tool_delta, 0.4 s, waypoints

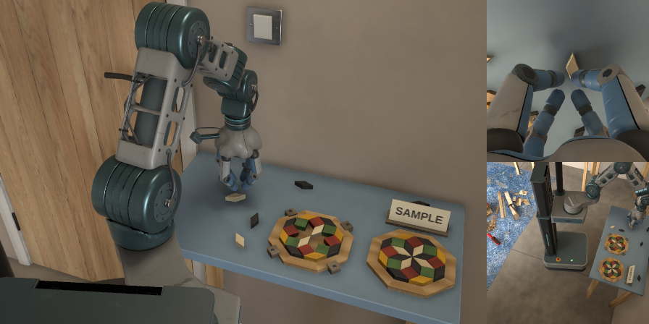R -20 759 985, 0 100 0, 59 0 81, 20, tips 0 -19 157, 19 0 158, 0 19 157, -19 0 157. Base. Camera 1626, -1 58 81, 100 1 0

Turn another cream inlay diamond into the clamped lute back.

R511500504500500510499t500500500i500500500m500500500r500500500 B500500500
